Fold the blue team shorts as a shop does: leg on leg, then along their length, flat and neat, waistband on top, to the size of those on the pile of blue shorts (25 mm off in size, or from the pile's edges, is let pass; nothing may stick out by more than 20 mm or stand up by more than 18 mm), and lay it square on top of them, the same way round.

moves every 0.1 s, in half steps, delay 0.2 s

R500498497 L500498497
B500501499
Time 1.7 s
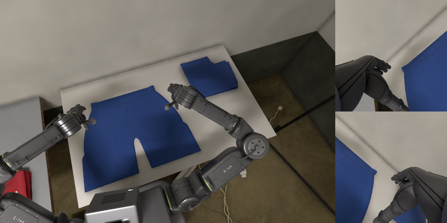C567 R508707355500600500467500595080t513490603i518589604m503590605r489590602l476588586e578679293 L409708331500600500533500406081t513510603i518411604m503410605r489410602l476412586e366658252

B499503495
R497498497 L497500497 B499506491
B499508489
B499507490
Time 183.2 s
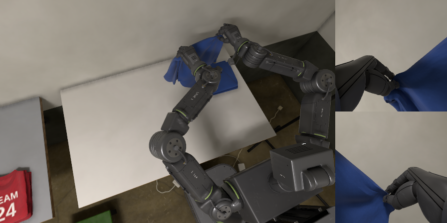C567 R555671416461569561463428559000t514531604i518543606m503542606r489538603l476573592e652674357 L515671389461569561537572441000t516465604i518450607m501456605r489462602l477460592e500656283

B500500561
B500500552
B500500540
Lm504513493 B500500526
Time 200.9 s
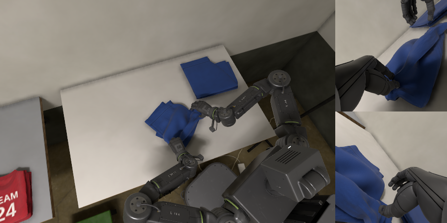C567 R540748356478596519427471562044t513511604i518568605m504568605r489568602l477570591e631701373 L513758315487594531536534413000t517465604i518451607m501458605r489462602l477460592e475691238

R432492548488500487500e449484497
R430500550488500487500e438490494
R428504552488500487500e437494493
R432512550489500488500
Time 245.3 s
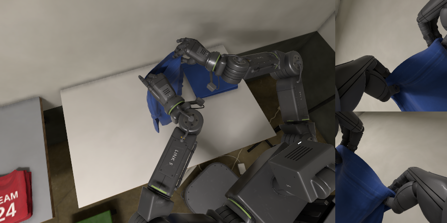C567 R508638362431562537446421529001t513527603i518540605m503540606r489538602l477570592e616659366 L489638338452561562537579451000t514473603i518461605m503462605r490462602l476427593e490641228

hold
hold
hold
hold
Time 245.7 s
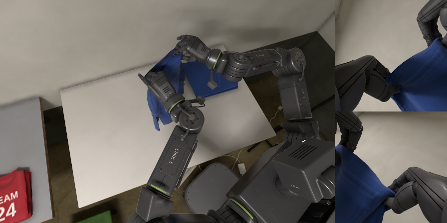C567 R508636362431562538445421529001t513527603i518540605m503540606r489538602l477570592e617655366 L489636337452562562537579451000t514473603i518461605m503462605r490462602l476427593e490637228

hold
R503498497
R503500497499500501500 L501496499499500501500
R503500497497500503500 L501494499497500503500
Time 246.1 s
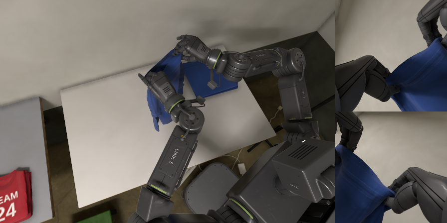C567 R508636362431562538446421529001t513527603i518540605m503540606r489538602l477570592e617655366 L489636337452561562537579451000t514473603i518461605m503462605r490462602l476427593e490637228

R503502497494500505500 L501492499496500504500
R503502497494500508500 L503492497494500505500
R504504499492500510500 L504492499493500507500
R504506499490500509500 L503490500491500508500
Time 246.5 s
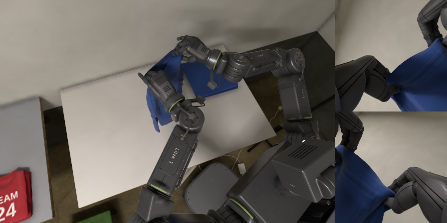C567 R508637362429561536448421532001t513527603i518540605m503540606r489538602l477570592e617657366 L489635337450562561535578449000t514473603i518461605m503462605r490462602l476427593e490637229

R504506499490500509500 L503490500490500509500
R503506497490500509500 L501490499490500509500
R503506497490500509500 L503490497491500508500
R503504497491500508500 L503490497493500507500
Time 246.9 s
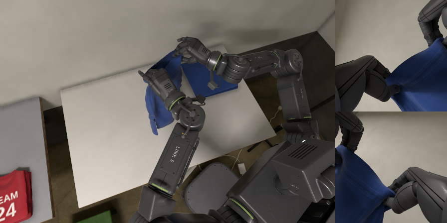C567 R509638362426559532452420536001t513527603i518540605m503540606r489538602l477570592e617659367 L489634338448563557532577445000t514473603i518461605m503462605r490462602l476427593e491636229

R503504497493500507500 L504492499493500507500
hold
R503500497
R501500499499500501500 L501496499499500501500
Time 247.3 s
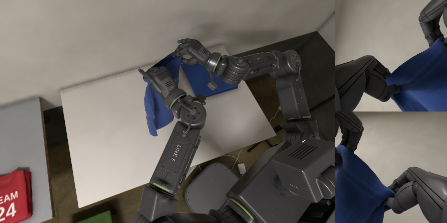C567 R509639362424558529455420540001t513527603i518540605m503540606r489538602l477570592e617661368 L489633338445564554529575441000t514473603i518461605m503462605r490462602l476427593e492634229

hold
hold
R503498497 L502498496
hold
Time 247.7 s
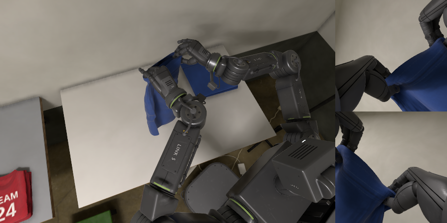C567 R508639362423557529456420541001t513527603i518540605m503540606r489538602l477570592e617662368 L489633338444564553528575440000t514473603i518461605m503462605r490462602l476427593e493634230

hold
L503498497
hold
hold
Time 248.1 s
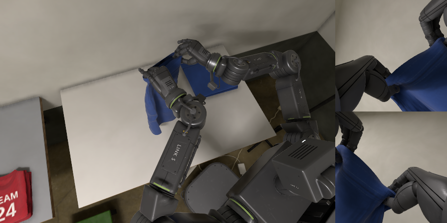C567 R509639362423557529456420541001t513527603i518540605m503540606r489538602l477570592e617662368 L489633338444564553528575440000t514473603i518461605m503462605r490462602l476427593e493634229

hold
hold
hold
hold
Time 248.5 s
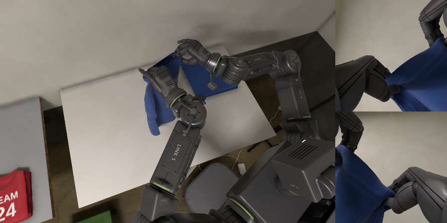C567 R509639362423557529456420541001t513527603i518540605m503540606r489538602l477570592e617662368 L489633338444564553528575440000t514473603i518461605m503462605r490462602l476427593e493634230

hold
hold
hold
hold
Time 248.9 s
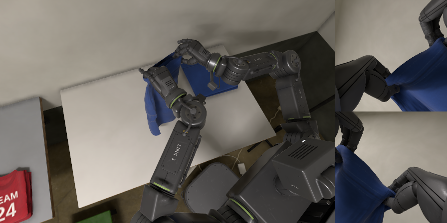C567 R509639362423557529456420541001t513527603i518540605m503540606r489538602l477570592e617662368 L489633338444564553528575440000t514473603i518461605m503462605r490462602l476427593e493634230

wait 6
R501498499 L501498499
R500498500 L500498500
R497498503501500501500 L497498503503500500500
R494498505503500500500 L493500504
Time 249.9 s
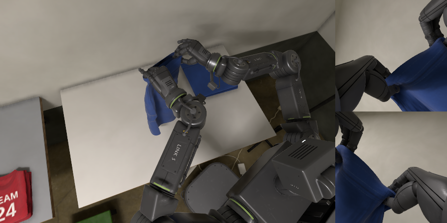C567 R508639362423557529456420541001t513527603i518540605m503540606r489538602l477570592e617662368 L489633338444564553528575440000t514473603i518461605m503462605r490462602l476427593e493634230

R490498509 L488500508503500500500
R487498512503502500500 L485500511503500500500
R484498515503502500500 L482500513504500499500e497504511
R481498517506500500500 L479502516506500497500e497506511
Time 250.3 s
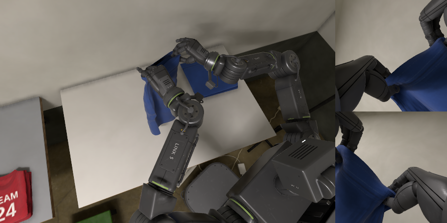C567 R507639363423557529456420540001t513527603i518540605m503540606r489538602l477570592e616662368 L487633339444563554528576441000t514473603i518461605m503462605r490462602l476427593e492635230

R476498521506500500500 L475502520507502499500e494508514
R473498524507500499500 L472504523507502499500
R469498525507502499500 L469506525507500499500
R466500528507500499500e474494492 L465508527509500498500
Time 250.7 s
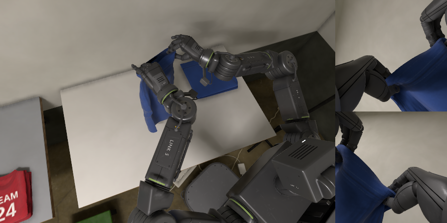C567 R503639367424556531456419538001t513527603i518540605m503540606r489538602l477570592e613662368 L482634343445562556529577443000t514473603i518461605m503462605r490462602l476427593e491636232

R463500531507500499500 L462508529510500499500
R460500533507500499500 L459510532510500499500
R458502538508502500500 L459512535510500499500
R457502539508502500500 L456516537510502496500
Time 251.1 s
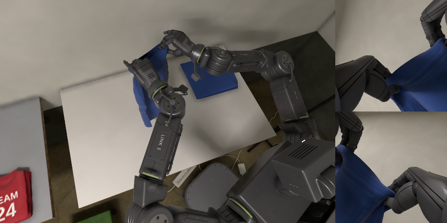C567 R495639374425556534454418534001t513527603i518540605m503540606r489538602l477570592e608661366 L474636349446559560530580448000t514473603i518461605m503462605r490462602l476427593e489640237

R457502539510502499500 L454516539510502496500e493524534
R456502537 L454516539510500496500e494522535
R457506536507500499500 L457516536510500499500e495524537
R459508535507500499500 L460518533508500500500
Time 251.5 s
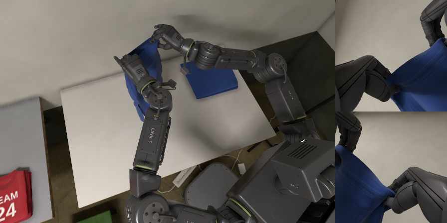C567 R487640380425555537454417530001t513527603i518540605m503540606r489538602l477570592e602662364 L467638356448557563531582452000t514473603i518460605m503462605r490462602l476427593e487643241

R463512534506500500500 L462520532507500499500
R466514531506500500500 L465520529
R470514527 L468520527504500499500
R473514524504500502500 L473518524506500500500
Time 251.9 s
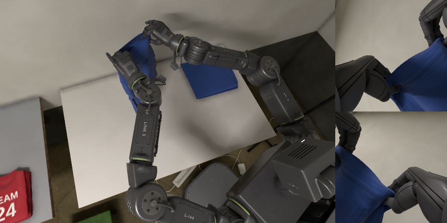C567 R479642387426554539453416527001t513527603i518540605m503540606r489538602l477570592e595663361 L459642362448555566532583455000t514473603i518460605m503462605r490462602l476427593e487647247

R478512520 L478516520506500500500
R481512517503502500500 L481516517504500499500
R484510515 L484512515504500499500
R487510512503500500500 L485510513
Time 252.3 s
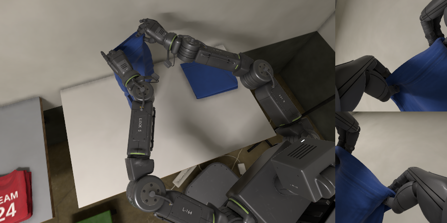C567 R474645392426553540453415526001t513527603i518540605m503540606r489538602l477570592e589664358 L453646367449554567533584458000t514473603i518460605m503462605r490462602l476427593e486652252

R490508509503500500500 L490506509e503508519
R494506508 L493506507503500500500e503506516
R497502503 L496504504
R500500500 L499502501
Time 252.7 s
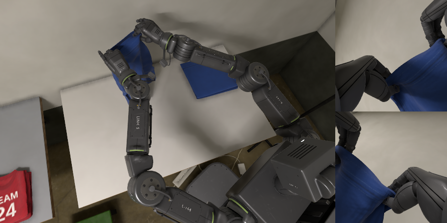C567 R470647395426553541453415524001t513527603i518540605m503540606r489538602l477570592e585665356 L450648370449553568533585459000t514473603i518460605m503462605r490462602l476427593e486654255

R503498500
hold
hold
R504498496
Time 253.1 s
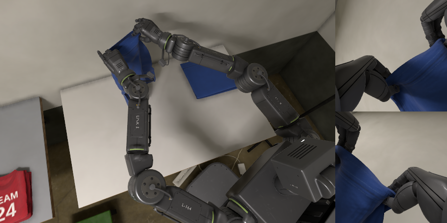C567 R470648396426553542453415524001t513527603i518540605m503540606r489538602l477570592e584665355 L449649371449552568533585459000t514473603i518460605m503462605r490462602l476427593e486655256

hold
hold
hold
hold
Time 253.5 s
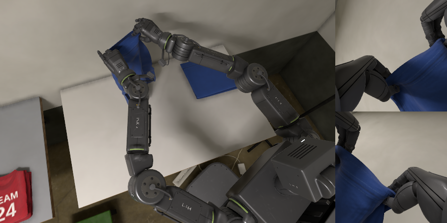C567 R470648395426553541453415524001t513527603i518540605m503540606r489538602l477570592e584665355 L449649371449552568533585459000t514473603i518460605m503462605r490462602l476427593e486655256

R507498496
hold
hold
hold
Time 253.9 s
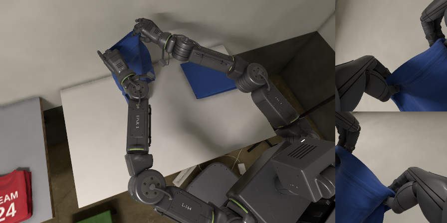C567 R470648395426553541453415524001t513527603i518540605m503540606r489538602l477570592e584665355 L449649371449552568533585459000t514473603i518460605m503462605r490462602l476427593e486655256

hold
hold
R504500496
R504502496 L503502497
R504508496 L504508496
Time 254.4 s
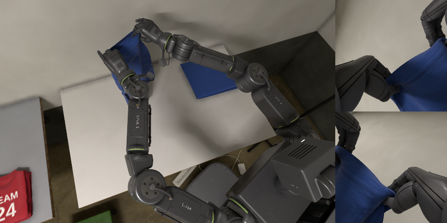C567 R470648395426553541453415524001t513527603i518540605m503540606r489538602l477570592e584665355 L449649371449552568533585459000t514473603i518460605m503462605r490462602l476427593e486655256

R506514497 L504514496499500499500
R507520496500500497500 L507520496
R509526495 L509524495496500498500
R510528491499498496500e511506509 L509528492
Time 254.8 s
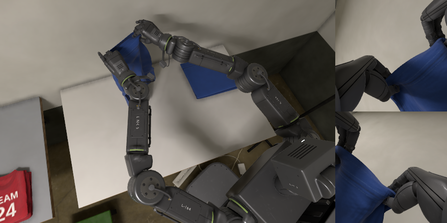C567 R470650395426553542453415524001t513527603i518540605m503540606r489538602l477570592e584667356 L449650370449553568534585459000t514473603i518460605m503462605r490462602l476427593e486655255

R513532488497498497500 L512530489496500498500
R516532485496500496500 L515530487497500497500
R521532481496500496500 L522530483496500496500
R528530477497500494500 L528530477496500496500
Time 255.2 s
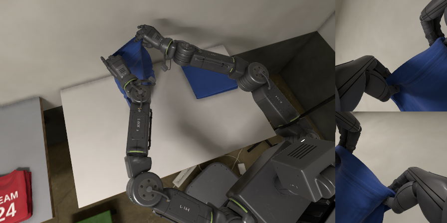C567 R471655394427555541451417525001t513527603i518540605m503540606r489538602l477570592e587668358 L451656369450555567534584457000t514473603i518460605m503462605r490462602l476427593e484657254

R534528472497500494500 L533528470494500497500e493498480
R538526468497500494500 L538526468493500495500
R541526465497500494500 L541524465493500495500
R543524464496500493500 L541524465493500495500
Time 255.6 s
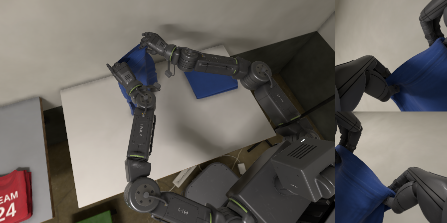C567 R476661390429558540448419527001t513527603i518540605m503540606r489538602l477570592e592672362 L455662365451558565536582455000t514473603i518460605m503462605r490462602l476427593e482658250

R541524465496500493500 L540524467494500497500
R540524467495498494500 L540522467494502497500
R538522468495498494500e531502513 L538520468493502495500e497494479
R538520468495498494500 L538518468493500495500
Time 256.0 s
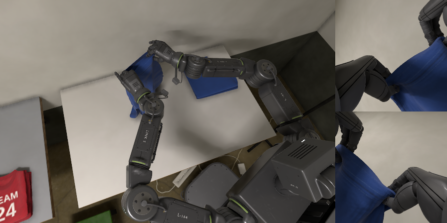C567 R483666384432562539445422528001t513527603i518540605m503540606r489538602l477570592e599674366 L462667359452561563538579452000t514473603i518461605m503462605r490462602l476427593e481658245

R540520467496500493500 L540518467493500495500
R540520467496498493500 L540520467492502497500
R540520467495498494500 L539518465492502497500
R539520465495498494500 L539518465493502495500
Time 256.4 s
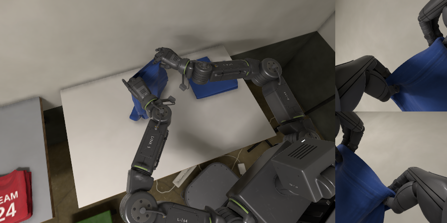C567 R490670378434565537442424530001t513527603i518540605m503540606r489538602l477570592e605675368 L469671354454565561540576449000t514473603i518461605m503462605r490462602l476427593e480657241

R539518465495498494500 L540516467493502495500e499494484
R540518467496498493500 L540516467492502494500e501492486
R540518467496498493500 L540516467490500495500e502490487
R538518468495500491500 L540518467490500495500e501494489
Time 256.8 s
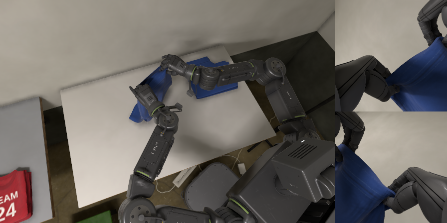C567 R497674372436569534439427531001t513527603i518540605m503540606r489538602l477570592e610676370 L476674348457569558541573445000t514473603i518461605m503462605r490462602l476427593e480657237

R538518468495498491500 L537518466493502495500e501496489
R540516467495498491500 L537518466493502495500
R539516465496498493500e525496504 L539518465493502495500
R539516465496498493500e524492503 L540516467492502494500
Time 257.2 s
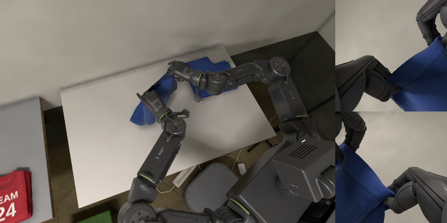C567 R504679366439573531435432533001t513527603i518540605m503540606r489538602l477570592e616676371 L484678341460573555543568441000t514473603i518461605m503462605r490462602l476427593e480655234

R539516465495498491500 L540516467492502494500
R540516467495498491500 L538516468492502494500
R538516468496498490500 L538516468492502494500
R538516468496496490500 L538518468492504494500
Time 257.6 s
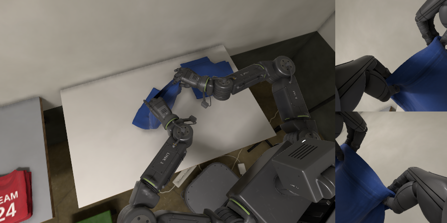C567 R510682361442576529432435534001t513526603i518540605m503540606r489538602l477570592e620675372 L490681336462577552544564438000t514473603i518461605m503462605r490462602l476427593e480655232

R538516468496496490500 L540518467493504495500
R539518465495496491500 L539518465492504494500e503494492
R537518466495496491500 L537516466492504494500e505492493
R537518466495496491500 L536516468492504494500e509482492
